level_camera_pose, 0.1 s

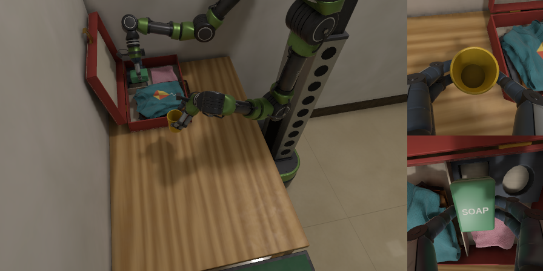R -314 951 1092, 1 100 -4, -21 5 98, 54, tips 0 -35 145, 12 36 146, -12 36 146. L -102 880 739, -64 77 2, 3 0 100, 55, tips 0 35 145, 12 -37 146, -12 -36 146. Base. Camera 1050, 1 80 60, 100 -1 0
R421738523501600496479505598054t500500500i500500500m500500500 L474720435436577502503500600055t500500500i500500500m500500500 B500500500

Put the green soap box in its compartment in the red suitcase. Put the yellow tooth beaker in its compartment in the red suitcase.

R418741522501600494479506598039t500515498i500487497m500487497 L474720435436577502504500600040t500486497i500514498m500512498
